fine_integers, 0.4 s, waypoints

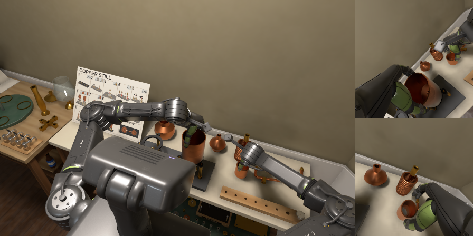R 556 -176 89, 5 16 -99, 95 -30 0, 64, tips 14 7 124, 23 87 125, 7 86 125, -10 40 66, -21 39 59. L 483 33 230, 0 2 -100, -98 20 0, 89, tips 16 4 124, 25 -100 125, 6 -100 125, -10 -43 56, -22 -42 51. Base. Camera -141 -159 909, 69 29 -67, 39 -92 1
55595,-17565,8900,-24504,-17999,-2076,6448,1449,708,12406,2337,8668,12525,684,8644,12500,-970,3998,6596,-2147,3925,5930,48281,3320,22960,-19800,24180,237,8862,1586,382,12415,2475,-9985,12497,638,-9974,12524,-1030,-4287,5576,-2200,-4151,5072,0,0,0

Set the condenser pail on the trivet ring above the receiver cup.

55595,-17548,8909,-24511,-18002,-2064,6446,1455,717,12408,2335,8687,12525,682,8662,12502,-973,3990,6590,-2080,3922,5852,48227,3364,22806,-19801,24192,274,9581,1589,1247,12307,2373,-10569,12440,639,-10680,12529,-1027,-4022,6049,-2105,-3888,5484,-1,5,0
